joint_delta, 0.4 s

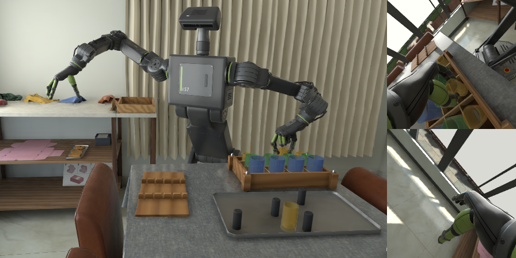R joints 31 120 -37 119 77 -54 63, 354 -524 1008, 0 0 -100, 78 -63 0, 96, tips 15 -12 123, 21 106 124, 4 106 125, -13 107 122, -28 104 102. L joints 111 131 -116 121 110 -82 -79, 166 421 846, -2 -1 -100, -36 93 0, 34, tips 15 -20 124, 24 -69 126, 6 -69 125, -10 -43 56, -22 -42 51. Torso joints 375. Base. Camera 1437 520 1219, -91 -35 -24, -37 93 4

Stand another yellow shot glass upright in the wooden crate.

Rt500500500 L502499463488485526479485t503482496i498509498m500507498r500500500l501501501
